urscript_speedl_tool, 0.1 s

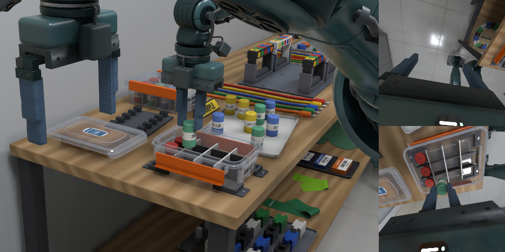R 15 351 926, -1 100 -1, 86 0 -50, 26. L -126 213 563, 0 100 0, 50 0 86, 110. Base. Camera 1213, 1 36 93, 100 -4 0

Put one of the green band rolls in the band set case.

speedl(in_tool([-0.003, 0.000, 0.103, 0.00, 0.00, 0.00]), a=5) # right
rq_move(206) # right
speedl(in_tool([0.000, 0.000, 0.000, 0.00, 0.00, 0.00]), a=5) # left
rq_move(0) # left
set_base([0.000, 0.000, 0.00])
